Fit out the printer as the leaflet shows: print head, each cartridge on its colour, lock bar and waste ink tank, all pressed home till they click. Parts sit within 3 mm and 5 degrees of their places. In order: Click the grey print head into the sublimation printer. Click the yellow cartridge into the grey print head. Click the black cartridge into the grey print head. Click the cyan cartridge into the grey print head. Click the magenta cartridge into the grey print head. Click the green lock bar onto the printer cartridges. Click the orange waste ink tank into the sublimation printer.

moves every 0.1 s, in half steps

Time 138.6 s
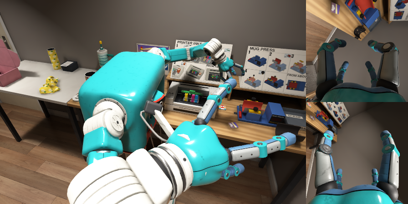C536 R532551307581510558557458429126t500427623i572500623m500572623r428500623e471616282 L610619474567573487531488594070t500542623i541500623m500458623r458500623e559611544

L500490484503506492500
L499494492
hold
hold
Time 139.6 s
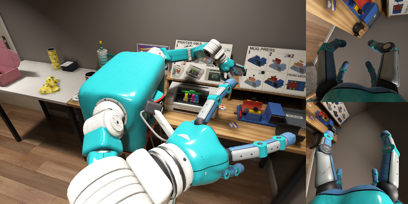C536 R532551307581510558557458429126t500427623i572500623m500572623r428500623e471616282 L611618471569571486533485593070t500542623i541500623m500458623r458500623e560611542

done
